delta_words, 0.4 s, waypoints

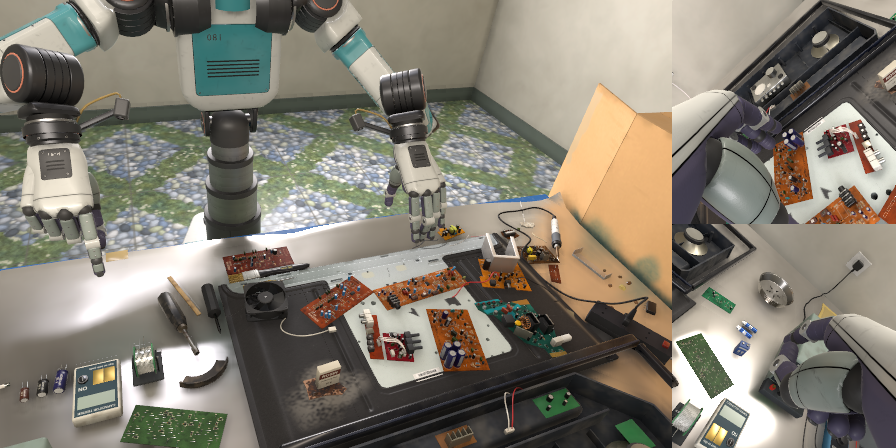R -298 446 499, 0 100 0, 36 0 -93, 0, tips 33 78 95, 29 110 116, 5 29 74, -8 26 69, -19 28 65. L 170 498 683, 0 100 0, -36 0 93, 93, tips 15 10 122, 20 -103 119, 4 -96 124, -13 -100 121, -28 -100 99. Camera 1355, 6 61 79, 100 -10 0

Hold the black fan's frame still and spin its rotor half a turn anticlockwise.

R right 0t500500500i500500500m500500500r500500500l501500500 L down 1 close 28t500500500i496500500m502559465r504569460l510567473
